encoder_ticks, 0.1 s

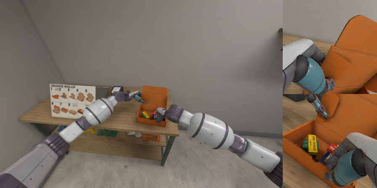R joints 57 44 -64 115 31 -68 63, 635 -80 910, -1 16 -99, 99 10 0, 0, tips 22 51 153, 29 69 154, 6 66 153. L joints 54 33 -45 85 80 -39 34, 795 28 972, -9 -82 -57, -99 11 1, 6, tips 21 -47 151, 30 -72 153, 6 -74 153. Torso joints 541. Base. Head 5 37. Camera 148 7 1534, 80 7 -60, 9 -100 0
2696,2553,1325,3361,2397,1272,2770,0,22,51,153,29,69,154,6,66,153,2661,2424,1533,3011,2954,1603,2432,6,21,-47,151,30,-72,153,6,-74,153,541,0,0,2048,2104,2468

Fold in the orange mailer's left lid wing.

2694,2551,1321,3355,2397,1277,2766,0,24,76,142,29,52,147,7,61,150,2662,2424,1533,3010,2953,1603,2432,0,21,-51,151,30,-69,153,6,-72,153,541,0,0,2048,2104,2468
